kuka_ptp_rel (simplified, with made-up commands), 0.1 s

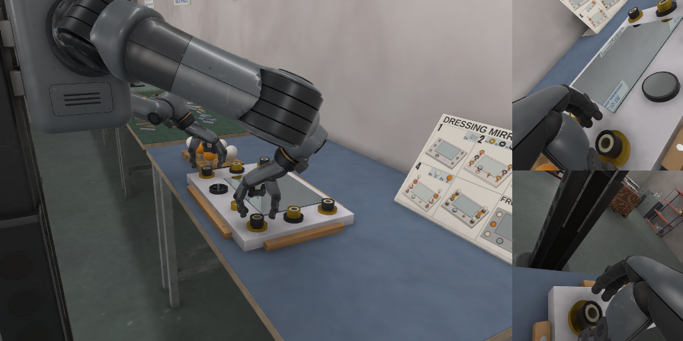R joints 50 56 -71 108 106 -74 -91, 396 -116 74, -2 1 -100, -80 60 2, 51, tips 17 12 124, 27 80 125, 6 80 125, -13 40 64. L joints -24 62 -22 132 23 -42 27, 398 258 73, 2 -1 -100, -93 38 -2, 65, tips 16 -5 124, 27 -87 125, 6 -87 125, -13 -41 64. Torso joints 740. Base. Camera 19 -869 507, 41 84 -36, 90 -44 1

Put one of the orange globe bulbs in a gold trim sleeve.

R: PTP_REL {A1 0.42, A2 3.43, A3 0.79, A4 0.69, A5 2.39, A6 0.87, A7 0.55}
L: PTP_REL {A1 0.41, A2 3.46, A3 1.97, A4 -0.04, A5 4.91, A6 0.78, A7 -1.08}
L: GRIP(66.8)
